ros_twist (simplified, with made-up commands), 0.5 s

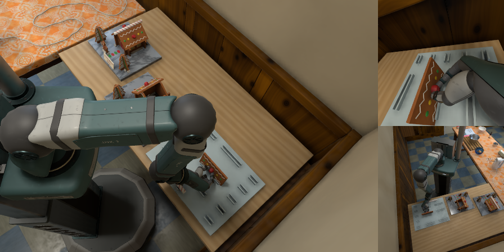R 512 28 56, 57 59 -58, 52 -80 -30, 5, tips 15 32 124, 16 60 126, 6 44 69. Base. Camera 340 -249 998, 10 45 -89, 100 -5 8

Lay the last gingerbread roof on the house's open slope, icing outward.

twist: {linear: {x: -0.003, y: 0.004, z: 0.045}, angular: {x: -0.01, y: 0.02, z: 0.02}}
gripper: {position: 0.000}
thumb: {thumb_x: 0.000, thumb_y: 0.000, thumb_z: 0.000}
index: {index_x: 0.000, index_y: 0.000, index_z: 0.000}
middle: {middle_x: 0.000, middle_y: 0.001, middle_z: -0.009}
cmd_vel: {linear: {x: 0.000, y: 0.000}, angular: {z: 0.000}}
